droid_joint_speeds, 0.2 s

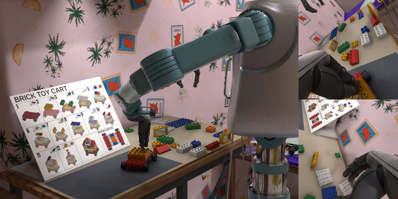R joints 23 78 -32 137 50 -59 38, 381 -279 207, 0 0 -100, 94 34 0, 42, tips 15 18 124, 24 75 125, 6 75 125. L joints 72 52 -99 98 104 -40 -56, 412 176 86, 1 0 -100, -6 100 0, 0, tips 15 -40 124, 24 -48 125, 6 -50 125. Torso joints 382. Base. Camera -130 1506 585, 35 -91 -23, -93 -36 -2

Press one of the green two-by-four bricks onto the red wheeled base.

[0.00, 0.00, 0.00, 0.00, 0.00, 0.00, 0.00, 0.56, 0.000, 0.000, 0.000, 0.000, 0.000, 0.000, 0.000, 0.000, 0.000, 0.00, 0.00, 0.00, 0.00, 0.00, 0.00, 0.00, 1.00, -0.005, 0.001, -0.002, 0.000, 0.000, 0.000, 0.000, 0.000, 0.000, 0.000, 0.000, 0.000, 0.00]
